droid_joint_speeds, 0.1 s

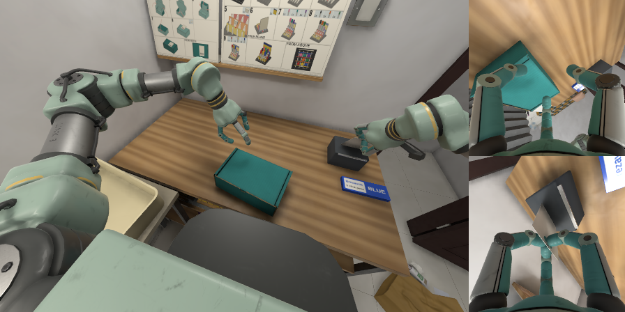R joints 82 51 -75 107 -153 95 90, 622 -280 155, 62 -3 -79, -35 88 -31, 0, tips 0 -8 132, 7 4 132, -6 3 132. L joints 95 47 -91 106 -101 76 23, 519 135 147, 14 -45 -88, 96 -16 23, 72, tips 0 44 146, 38 -22 146, -38 -22 147. Torso joints 280. Base. Head 18 49. Camera 100 24 532, 62 21 -75, 31 -95 0

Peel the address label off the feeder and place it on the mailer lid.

[0.23, -0.26, -0.13, 0.39, -0.26, 0.58, 0.38, 1.00, 0.000, 0.000, 0.000, 0.000, 0.000, 0.000, 0.000, 0.000, 0.000, 0.00, 0.00, 0.00, 0.00, 0.00, 0.00, -0.01, 0.50, 0.000, 0.000, 0.000, 0.000, 0.000, 0.000, 0.000, 0.000, 0.000, 0.000, 0.000, 0.000, 0.00, 0.00, 0.00]
